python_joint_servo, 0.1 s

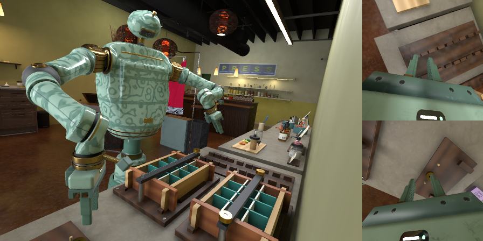R joints 64 49 -76 63 -127 87 -67, 516 -420 929, 1 3 -100, 81 -58 -1, 39. L joints 65 55 -85 127 98 -139 8, 378 317 1020, 22 48 -85, 91 -42 0, 24. Torso joints 444. Base. Camera 929 -568 1245, -68 71 -18, 70 70 10
right.servo_j([1.122, 0.861, -1.330, 1.098, -2.215, 1.523, -1.170])
right.gripper.move(0.039)
left.servo_j([1.130, 0.963, -1.475, 2.216, 1.706, -2.431, 0.137])
left.gripper.move(0.024)
torso.move(0.444)
base.move(0.000, 0.000, 0.000)

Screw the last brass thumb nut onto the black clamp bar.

right.servo_j([1.117, 0.822, -1.337, 0.965, -2.207, 1.493, -1.238])
